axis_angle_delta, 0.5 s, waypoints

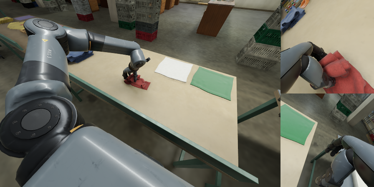R 529 -365 1000, 0 0 -100, 94 -33 0, 70, tips 17 4 123, 27 90 125, 6 90 124, -16 90 121. L 548 330 821, -2 -12 -99, -25 -96 12, 43, tips 16 -19 124, 26 -75 125, 6 -81 125, -15 -79 121. Base. Head 28 52. Camera 117 35 1308, 54 29 -79, 47 -88 0

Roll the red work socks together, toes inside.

right position: 0.0 0.0 0.0; gripper: 7.0; thumb: 0.0 0.0 0.0; index: 0.0 0.1 0.0; middle: 0.0 0.0 0.0; ring: 0.0 0.0 0.0
left position: -0.1 -0.4 0.0; rotation: -0.98 0.21 0.00 2.4; gripper: 3.0; thumb: 0.1 -0.7 -0.1; index: 0.0 0.8 -0.1; middle: 0.0 0.9 0.0; ring: 0.2 1.2 0.0
base: 0.0 0.0 0.0
head: -0.1 0.0
